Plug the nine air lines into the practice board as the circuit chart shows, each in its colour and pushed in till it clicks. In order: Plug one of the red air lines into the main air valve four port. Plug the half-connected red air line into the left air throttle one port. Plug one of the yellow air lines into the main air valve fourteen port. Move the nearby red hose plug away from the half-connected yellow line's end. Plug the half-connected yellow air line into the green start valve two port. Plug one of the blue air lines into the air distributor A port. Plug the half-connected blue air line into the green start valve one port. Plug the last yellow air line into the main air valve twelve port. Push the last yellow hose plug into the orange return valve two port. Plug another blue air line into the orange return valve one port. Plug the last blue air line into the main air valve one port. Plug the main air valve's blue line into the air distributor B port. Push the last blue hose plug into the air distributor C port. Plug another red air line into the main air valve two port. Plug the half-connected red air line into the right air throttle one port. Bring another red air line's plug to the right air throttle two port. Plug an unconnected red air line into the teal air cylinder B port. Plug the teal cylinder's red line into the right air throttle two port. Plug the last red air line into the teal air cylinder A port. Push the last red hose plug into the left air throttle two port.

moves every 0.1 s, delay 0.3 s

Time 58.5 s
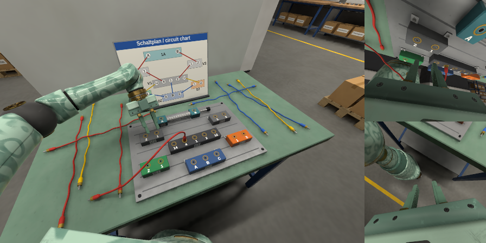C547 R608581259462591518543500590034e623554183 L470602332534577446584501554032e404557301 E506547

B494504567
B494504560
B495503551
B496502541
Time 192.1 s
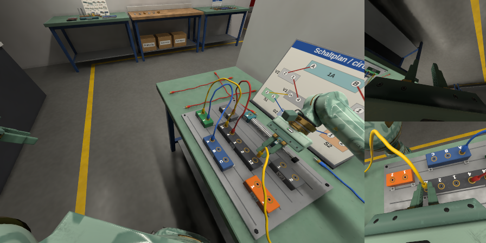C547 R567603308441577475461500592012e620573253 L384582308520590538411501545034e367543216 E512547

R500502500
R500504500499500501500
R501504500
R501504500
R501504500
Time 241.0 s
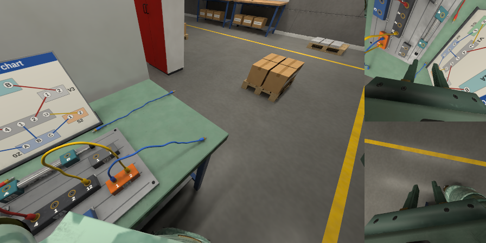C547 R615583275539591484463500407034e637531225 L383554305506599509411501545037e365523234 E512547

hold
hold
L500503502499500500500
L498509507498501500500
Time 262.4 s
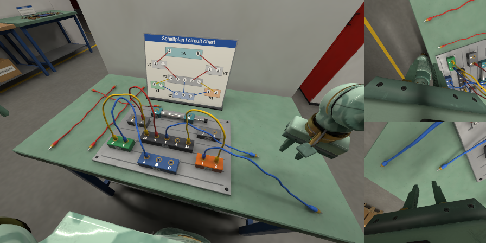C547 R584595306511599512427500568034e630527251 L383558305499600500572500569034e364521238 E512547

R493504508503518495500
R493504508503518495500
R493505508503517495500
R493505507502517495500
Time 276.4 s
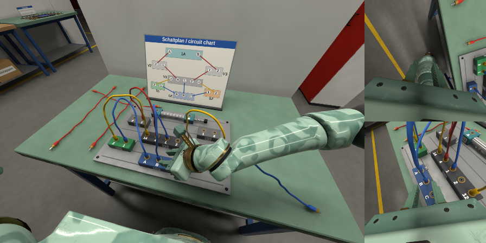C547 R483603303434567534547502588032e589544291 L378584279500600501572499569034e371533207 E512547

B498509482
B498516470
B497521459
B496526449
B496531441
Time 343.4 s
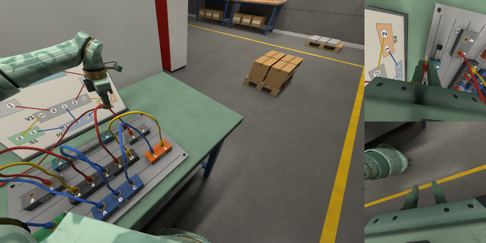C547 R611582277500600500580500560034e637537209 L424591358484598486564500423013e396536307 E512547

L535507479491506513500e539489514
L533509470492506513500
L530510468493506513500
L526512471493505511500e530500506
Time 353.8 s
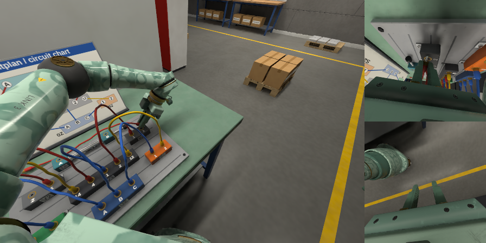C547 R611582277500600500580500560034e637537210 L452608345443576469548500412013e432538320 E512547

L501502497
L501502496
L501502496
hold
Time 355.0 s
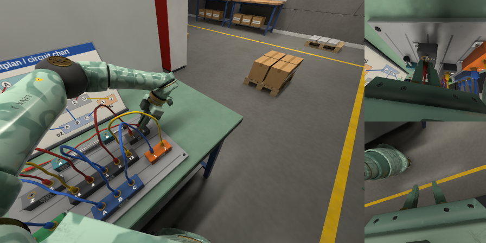C547 R611582277500600500580500560034e637537209 L453608343444577470548500412013e430538320 E512547

L495503499
hold
L495502500
hold
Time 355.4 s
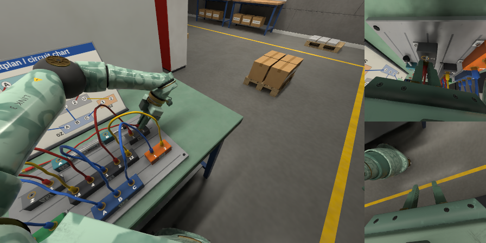C547 R611582277500600500580500560034e637537209 L452608343444577469548500412013e429538320 E512547

L497503501
L499503500
L499504500
hold
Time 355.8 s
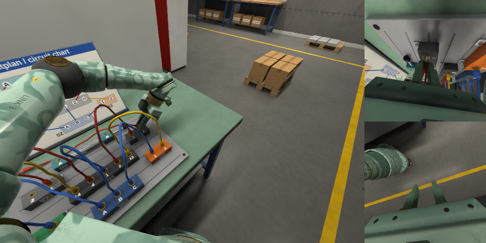C547 R611582277500600500580500560034e637537210 L451608343444577469548500412013e429538320 E512547

L499503500
hold
L499502501
L498502502
L498502503
L499502503
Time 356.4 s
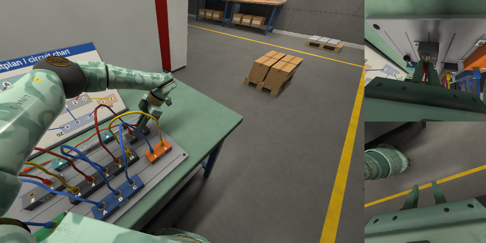C547 R611582277500600500580500560034e637537210 L451608343444576469548500412013e429538320 E512547

L499503503
L499503503
L499502503
L499502504
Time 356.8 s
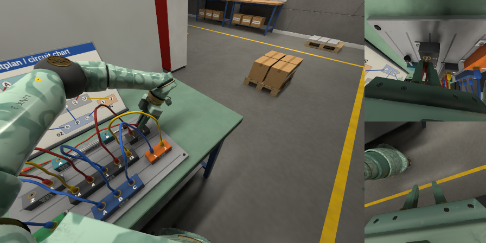C547 R611582277500600500580500560034e637537210 L451608344444576468548500413013e430538320 E512547

L500502503
L501503502
L501502501
L502502500
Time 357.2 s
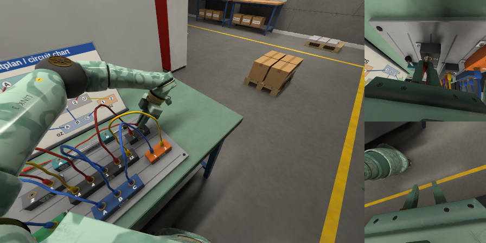C547 R611582277500600500580500560034e637537210 L451608344444576469548500412013e430538320 E512547

L503502500
L504502499
L504502498
hold
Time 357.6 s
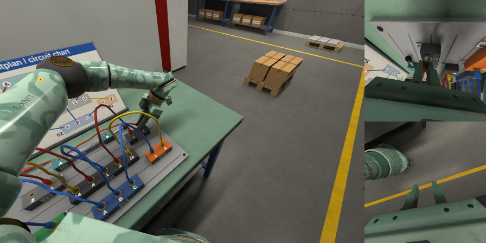C547 R611582277500600500580500560034e637537209 L452608344443576469548500412013e431538320 E512547

L501502497
L500502496
L498502496
hold
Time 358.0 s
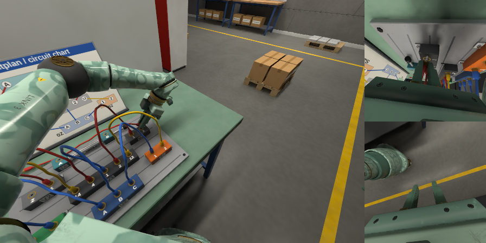C547 R611582277500600500580500560034e637537209 L453608344443576469548501412013e431538320 E512547

L497502498499502500500
L497503499
L497503499500498501500
L497502498500496501500
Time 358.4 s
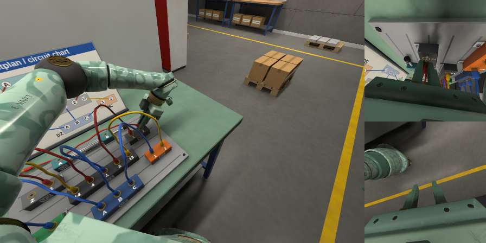C547 R611582277500600500580500560034e637537209 L452608343443577470547500412013e430538320 E512547

L497503499
L496503500500501500500
L497503501500504500500
hold
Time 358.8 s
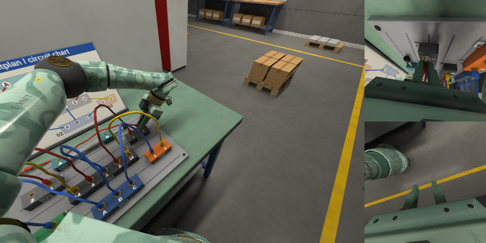C547 R611582277500600500580500560034e637537209 L452608343444577468550500413013e430538320 E512547

L498502501500499501500
L498503501500497501500
L499503501500497500500
L499503501500500500500
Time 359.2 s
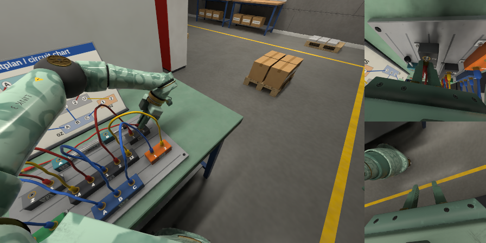C547 R611582277500600500580500560034e637537210 L452608344444577469548500412013e430538320 E512547

L500502502501503500500
L500503501501504500500
L500502500500501500500
L501502500500498500500
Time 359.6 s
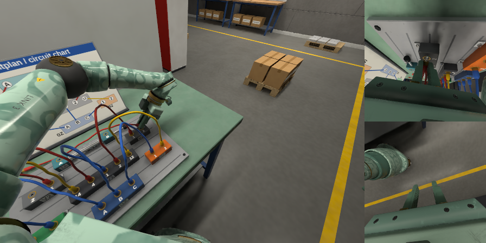C547 R611582277500600500580500560034e637537210 L452608344444576469548500412013e431538320 E512547

L501502499500497500500
L501503498500499500500
L501502498500502500500
L500502498500504499500
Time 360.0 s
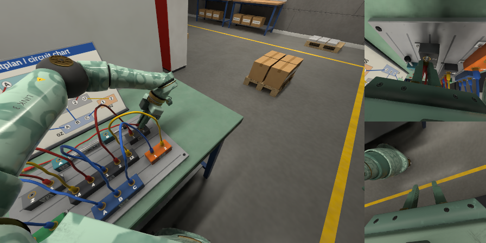C547 R611582277500600500580500560034e637537210 L452608344444576468549500413013e431538320 E512547

L499502498499502499500
L499502498499498500500
L499503497499496500500
L499503498500498500500
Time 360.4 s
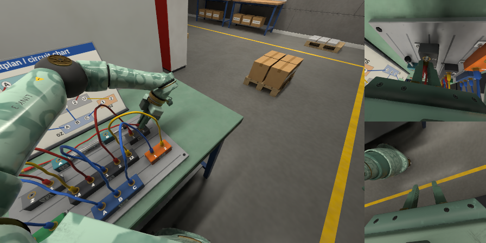C547 R611582277500600500580500560034e637537209 L452608344443577470547500412013e430537320 E512547

L498502499500502500500
L497502500499504500500
L498503500
L499503501500499501500
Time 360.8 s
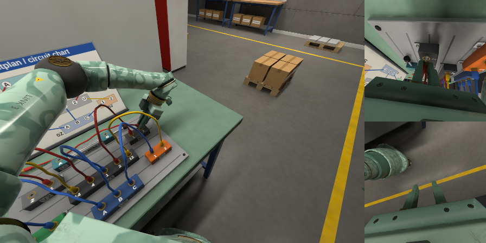C547 R611582277500600500580500560034e637537209 L452608343444577469548501412013e430538320 E512547

L499503500500496500500
L499503501
L500502501500501500500
L500503501501504501500
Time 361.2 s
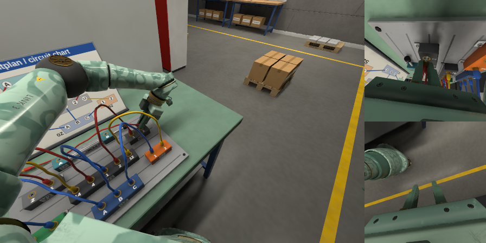C547 R611582277500600500580500560034e637537210 L452608344444577468549500413013e431538320 E512547

hold
L501502500500500500500
L501502499500498499500
L501502499500497499500
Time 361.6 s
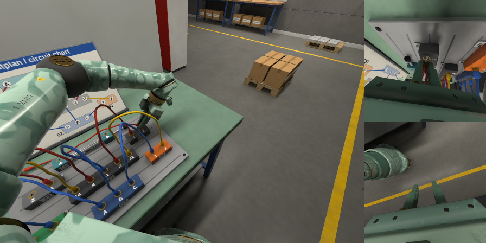C547 R611582277500600500580500560034e637537210 L452608344443576470547501412013e431537320 E512547

L500503498500499500500
L500502498500503500500
L499502498499504500500
L498502497499501500500
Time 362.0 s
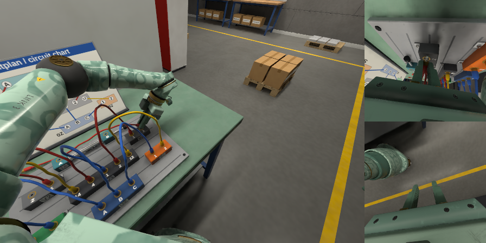C547 R611582277500600500580500560034e637537209 L452608344444576468550501413013e431538320 E512547

L498503497500498500500
L497503498500497500500
L497502499
L496503500499502500500
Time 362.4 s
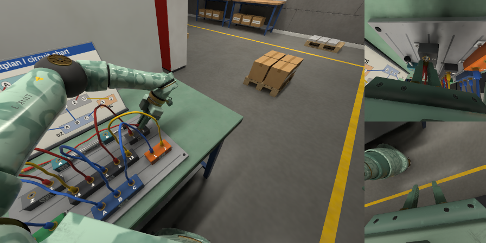C547 R611582277500600500580500560034e637537209 L452608343443577470548501412013e430537320 E512547

L496503501499504500500
L496503502500502501500
L497502502500498501500
L498503502500496500500
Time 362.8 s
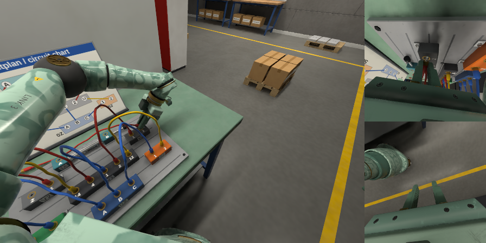C547 R611582277500600500580500560034e637537210 L452608344444577470547500412013e430537320 E512547

L500503501
L500503502501502501500
L501503502501504500500
L502503502
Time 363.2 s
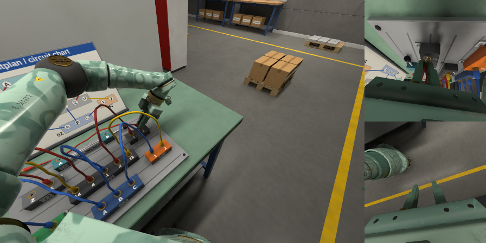C547 R611582277500600500580500560034e637537210 L452608344445576467550499413013e431538320 E512547

L503502501500500500500
L504502501500497500500
L504502499
L502502498500501499500
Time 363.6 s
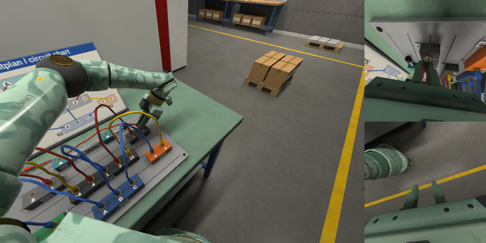C547 R611582277500600500580500560034e637537210 L452608344443576469548500412013e432537320 E512547

L500502497500503499500
L499502497500503500500
L499502496499501500500
L498503496499497500500
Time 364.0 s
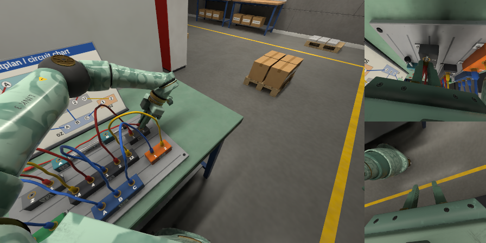C547 R611582277500600500580500560034e637537209 L453608344443577470548501412013e432537320 E512547

L498503496499496500500
L497502496499499500500
L497502497499503500500
L497503499500504500500
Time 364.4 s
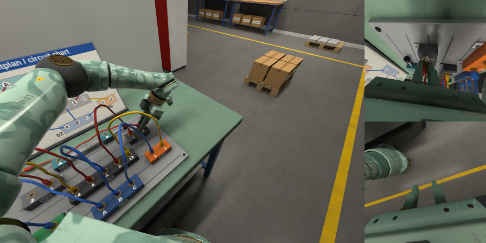C547 R611582277500600500580500560034e637537209 L453608343444577468550500413013e431537320 E512547

L498503500
hold
hold
L498503499500499501500
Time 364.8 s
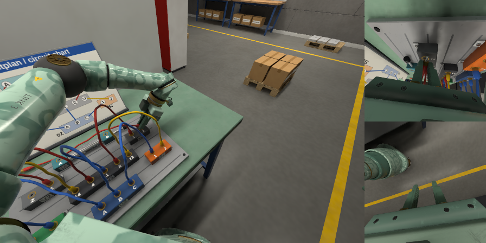C547 R611582277500600500580500560034e637537210 L452608343443577470547500412013e430537320 E512547

L498503499500498501500
hold
L498503500
hold
L499503500
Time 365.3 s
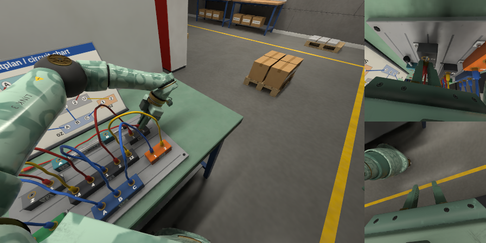C547 R611582277500600500580500560034e637537210 L452608343444577469548500412013e430537320 E512547

L499503499
hold
L498503498
hold
L497502499499500500500
hold
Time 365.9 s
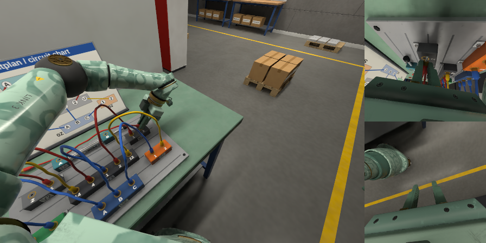C547 R611582277500600500580500560034e637537209 L452608343443577470548501412013e430537320 E512547

L497503499
hold
L498503501
hold
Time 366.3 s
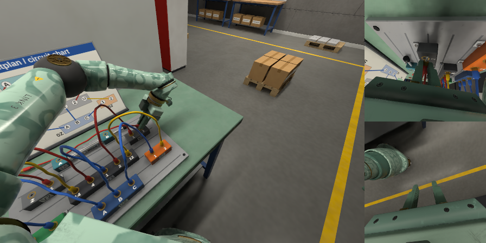C547 R611582277500600500580500560034e637537209 L452608343444577469548500412013e430537320 E512547

L499503501
L499503502
L500503502
L501503502
L502502501
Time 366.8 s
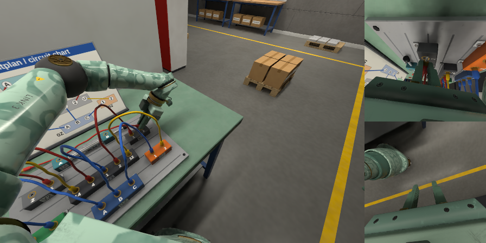C547 R611582277500600500580500560034e637537210 L452608343444576468549500413013e431537320 E512547

hold
L502503500
L502502499
L502502498
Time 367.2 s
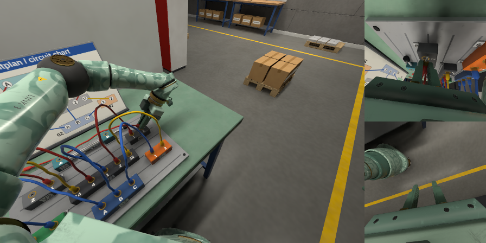C547 R611582277500600500580500560034e637537210 L453608343443576468549500413013e432537320 E512547

L500502497
L499502497
L498502497
L497502496
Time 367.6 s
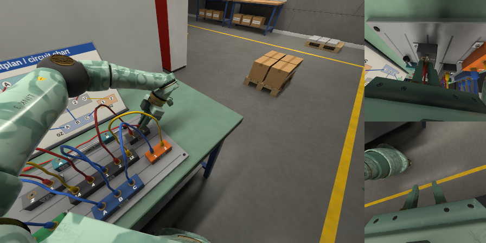C547 R611582277500600500580500560034e637537209 L453608343443576469548501412013e431537320 E512547

L496502497
L496502499
L496503501
L496503502
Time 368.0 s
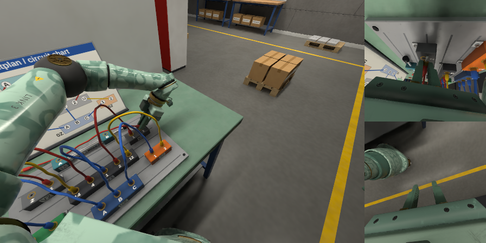C547 R611582277500600500580500560034e637537209 L452608342444577469548500412013e430537320 E512547

L496503502
L496503503
L496503504
L498502503
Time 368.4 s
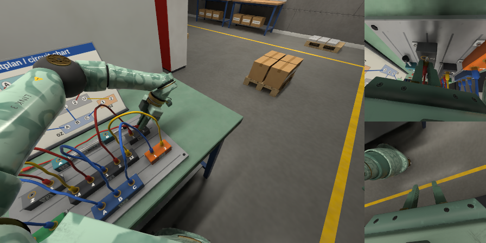C547 R611582277500600500580500560034e637537210 L452608342444577468548500413013e430537320 E512547

L499503500
hold
L500502499
hold
